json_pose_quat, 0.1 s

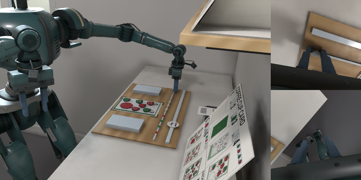R 350 -241 220, -1 0 -100, -34 -94 1, 45. L 454 582 30, 0 1 -100, 33 -94 -1, 27. Base. Camera 952 -687 588, -47 79 -39, 85 52 3
{"right": {"position": [0.350, -0.241, 0.220], "rotation": [0.002, 0.985, -0.171, -0.005], "gripper": 0.045}, "left": {"position": [0.454, 0.582, 0.030], "rotation": [0.004, -0.986, -0.166, 0.001], "gripper": 0.027}, "base": [0.000, 0.000, 0.000]}

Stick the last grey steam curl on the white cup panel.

{"right": {"position": [0.350, -0.240, 0.220]}, "left": {"position": [0.454, 0.581, 0.030], "gripper": 0.017}}
